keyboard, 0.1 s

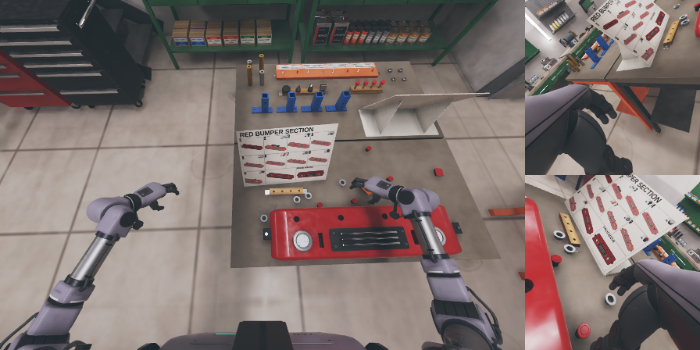R 440 772 210, -2 100 2, -65 -3 76, 80, tips 15 -1 124, 25 94 125, 5 94 125, -11 40 66, -27 38 60. L -391 732 174, 2 100 2, -57 3 -82, 64, tips 15 -8 124, 24 -86 125, 5 -86 126, -11 -40 66, -27 -37 59. Base. Head 0 69. Camera 875, 0 93 36, 100 0 0

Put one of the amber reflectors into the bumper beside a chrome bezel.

R> d17 w12
